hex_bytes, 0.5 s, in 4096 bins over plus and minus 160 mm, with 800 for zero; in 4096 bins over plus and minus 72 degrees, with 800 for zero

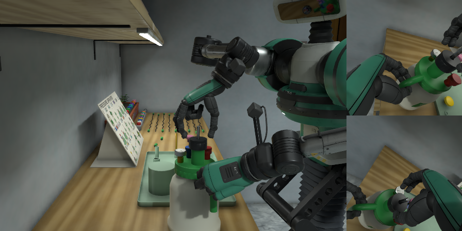R 62 199 761, 1 100 0, -99 1 11, 50, tips 15 14 124, 24 79 125, 6 79 125, -10 41 65, -22 40 58. L 93 295 691, -5 58 81, 97 -17 18, 10, tips 15 -35 124, 24 -60 125, 6 -60 125, -10 -43 56, -22 -42 51. Base. Camera 474, 0 20 98, 100 -1 0

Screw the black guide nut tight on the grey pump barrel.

7FF7F28068037F31C87A68008008008008008008008008008008008008037F0813800800800800800800FFF800800800800800800800800800800800800800800800800800800
